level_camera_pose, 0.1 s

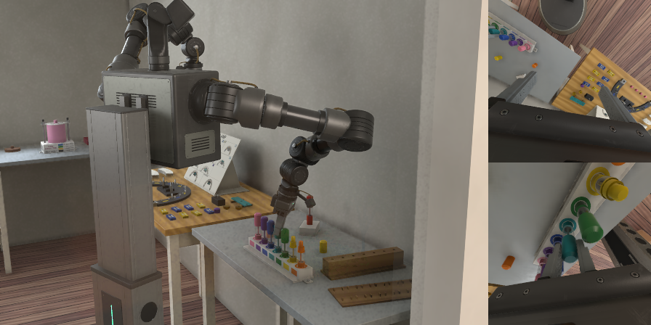R 102 622 1780, -24 97 8, -32 0 -95, 25. L -184 233 2049, 0 100 0, -73 0 68, 110. Base. Camera 734, 0 21 98, 100 2 0
R525655695476597508468500405025 L454558762500600500427500568110 B500500500

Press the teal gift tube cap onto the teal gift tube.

R525655695476597508468500405000
